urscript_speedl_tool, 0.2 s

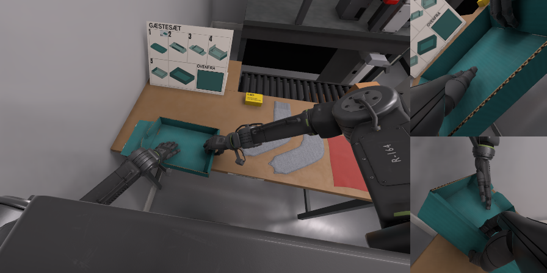R 34 651 310, -11 99 3, -95 -12 28, 19, tips 13 30 103, 18 60 105, 4 61 105, -11 61 102, -23 61 92. L -158 675 281, -3 100 -7, -29 -8 -95, 25, tips 47 -87 62, 22 -120 81, 3 -129 86, -15 -122 82, -34 -103 71. Base. Head 8 59. Camera 1474, 0 86 52, 100 0 0

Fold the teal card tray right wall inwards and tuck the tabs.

speedl(in_tool([-0.001, -0.005, -0.006, -0.29, 0.02, 0.04]), a=5) # right
rq_move(248) # right
set_thumb([0.002, 0.013, -0.008]) # right
set_index([0.001, -0.005, -0.003]) # right
set_middle([0.000, -0.008, -0.002]) # right
set_ring([0.000, 0.000, 0.000]) # right
set_little([-0.005, -0.003, 0.000]) # right
speedl(in_tool([0.000, 0.000, 0.000, 0.00, 0.00, 0.00]), a=5) # left
rq_move(223) # left
set_thumb([0.000, 0.000, 0.000]) # left
set_index([0.000, 0.000, 0.000]) # left
set_middle([0.000, 0.000, 0.000]) # left
set_ring([0.000, 0.000, 0.000]) # left
set_little([0.000, 0.000, 0.000]) # left
set_base([0.000, 0.000, 0.00])
set_head([0.00, 0.00])
